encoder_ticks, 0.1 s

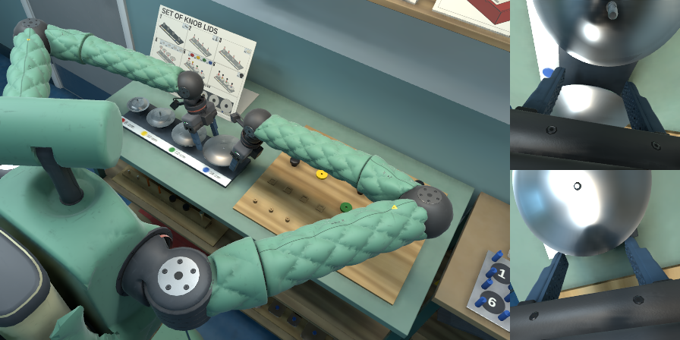R joints 94 40 -101 126 88 -64 -2, 595 -13 72, 1 29 -96, 100 -5 0, 70. L joints 93 53 -100 127 92 -67 160, 601 130 71, -1 -29 -96, 100 -4 0, 71. Torso joints 596. Base. Camera -149 -531 1124, 54 34 -77, 57 -82 4
3122,2504,899,3479,3050,1314,2028,70,3107,2656,913,3498,3096,1285,3871,71,596,0,0,2048

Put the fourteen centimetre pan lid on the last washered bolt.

3115,2503,897,3478,3041,1321,2030,70,3100,2655,911,3496,3090,1292,3868,70,596,0,0,2048
